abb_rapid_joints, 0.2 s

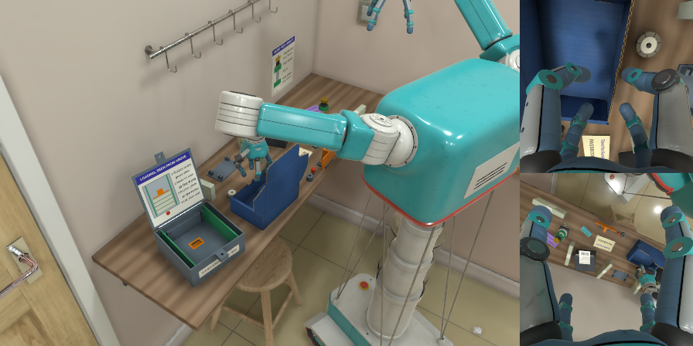R joints 125 31 -54 81 127 -115 4, 290 -11 534, 0 0 -100, 0 100 0, 126, tips 0 -73 123, 72 0 123, 0 72 123, -72 0 123. L joints 93 80 -114 116 -88 60 119, 382 381 109, -3 6 -100, 36 93 5, 48, tips 0 30 123, 31 0 123, 0 -31 123, -31 0 124. Torso joints 526. Base. Camera -472 944 1011, 62 -42 -66, -57 -82 0
T_ROB_R: MoveAbsJ [125.1,30.9,-53.8,81.3,126.7,-115.0,3.7], vmax, fine, tool0;
T_ROB_R: g_MoveTo 126.1;
T_ROB_R: Set_thumb [0.0,-72.5,123.2];
T_ROB_R: Set_index [72.4,0.0,123.3];
T_ROB_R: Set_middle [0.0,72.4,123.3];
T_ROB_R: Set_ring [-72.4,0.0,123.3];
T_ROB_L: MoveAbsJ [93.1,80.4,-113.9,116.3,-88.0,60.4,119.0], vmax, fine, tool0;
T_ROB_L: g_MoveTo 47.7;
T_ROB_L: Set_thumb [0.0,30.3,123.4];
T_ROB_L: Set_index [30.5,0.0,123.0];
T_ROB_L: Set_middle [0.0,-30.7,123.5];
T_ROB_L: Set_ring [-30.7,0.0,123.6];
Set_torso [526.3];
Set_base [0.0,0.0,0.0];

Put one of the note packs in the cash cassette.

T_ROB_L: MoveAbsJ [92.2,79.5,-112.8,110.7,-85.1,60.4,127.6], vmax, fine, tool0;
T_ROB_L: g_MoveTo 47.8;
T_ROB_L: Set_thumb [0.0,30.4,123.4];
T_ROB_L: Set_index [30.0,0.0,123.7];
T_ROB_L: Set_middle [0.0,-30.8,123.4];
T_ROB_L: Set_ring [-30.8,0.0,123.5];
